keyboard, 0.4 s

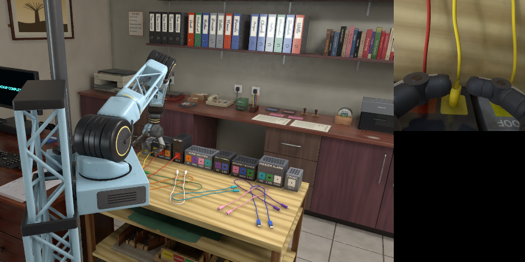R -235 714 1788, -8 100 1, -92 -8 38, 16, tips 0 -21 158, 30 125 157, 0 18 160, -30 124 157. Base. Camera 1565, 1 31 95, 100 -4 0

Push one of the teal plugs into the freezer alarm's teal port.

> d9 r33 s16 e1 z4 thumb 0 -2 0 middle 0 2 0
